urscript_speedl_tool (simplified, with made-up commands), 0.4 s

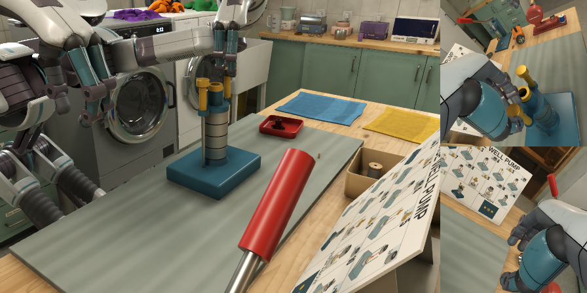R -201 174 484, 1 100 0, 81 -1 -58, 49, tips 21 23 153, 34 92 154, 9 93 155. L 20 196 827, 0 100 -1, 13 1 99, 17, tips 21 -40 153, 33 -78 154, 8 -77 154. Camera 1374, 1 44 90, 100 -1 0

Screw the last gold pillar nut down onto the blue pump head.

right: speedl(in_tool([0.001, 0.000, 0.000, 0.00, 0.00, 0.00]), a=5)
right: rq_move(149)
right: set_thumb([0.000, 0.000, 0.000])
right: set_index([0.000, 0.000, 0.000])
right: set_middle([0.000, 0.000, 0.000])
left: speedl(in_tool([-0.001, 0.002, -0.010, 0.01, -0.01, 0.26]), a=5)
left: rq_move(250)
left: set_thumb([0.000, 0.000, 0.000])
left: set_index([0.000, 0.000, 0.000])
left: set_middle([0.000, 0.000, 0.000])
